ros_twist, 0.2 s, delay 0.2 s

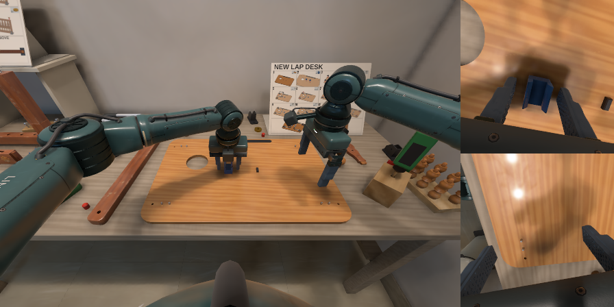R 459 -217 130, 0 0 -100, 100 10 0, 110. L 554 6 36, 16 0 -99, 0 -100 0, 53. Base. Head 0 40. Camera 114 0 459, 77 0 -64, 0 -100 0

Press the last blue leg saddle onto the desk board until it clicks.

right_twist: {linear: {x: 0.000, y: 0.000, z: 0.000}, angular: {x: 0.00, y: 0.00, z: 0.00}}
right_gripper: {position: 0.110}
left_twist: {linear: {x: -0.010, y: 0.000, z: 0.147}, angular: {x: 0.00, y: 0.00, z: 0.04}}
left_gripper: {position: 0.053}
cmd_vel: {linear: {x: 0.000, y: 0.000}, angular: {z: 0.00}}
head: {pan: 0.00, tilt: 0.00}
